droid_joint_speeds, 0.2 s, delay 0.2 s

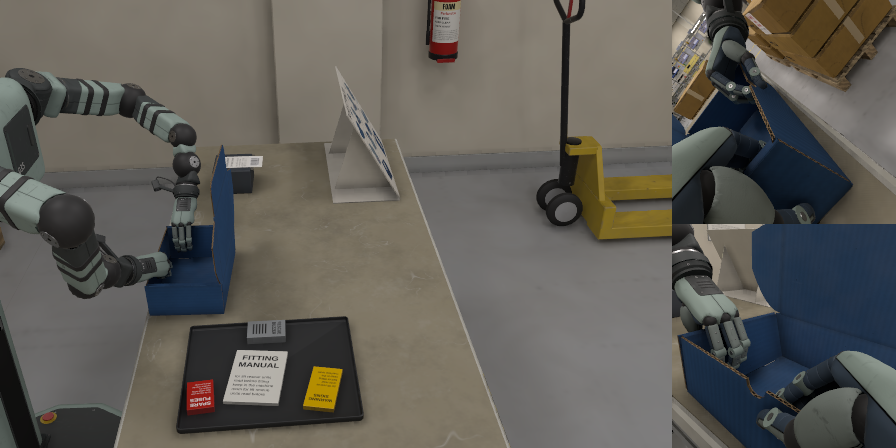R joints 91 33 20 120 -45 21 -56, 375 -28 58, -13 72 -68, 95 29 12, 0, tips 18 38 103, 17 47 104, 4 44 105, -10 40 101. L joints 61 50 100 101 50 -11 -135, 412 114 32, -1 -11 -99, 1 99 -11, 20, tips 13 -27 103, 17 -59 105, 3 -60 105, -11 -60 102. Torso joints 825. Base. Camera 747 -1431 975, 3 86 -50, 100 -4 -1

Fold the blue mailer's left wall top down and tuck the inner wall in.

[0.00, 0.00, 0.00, 0.00, 0.00, 0.00, 0.00, 1.00, 0.000, 0.000, 0.000, 0.000, 0.000, 0.000, 0.001, 0.006, 0.003, 0.000, 0.000, 0.000, -0.16, 0.09, 0.03, -0.14, -0.26, -0.43, -0.17, 0.95, 0.006, -0.009, -0.002, -0.001, 0.007, -0.002, -0.002, 0.005, -0.001, 0.005, 0.004, 0.003, 0.000, 0.000, 0.000, 0.00]
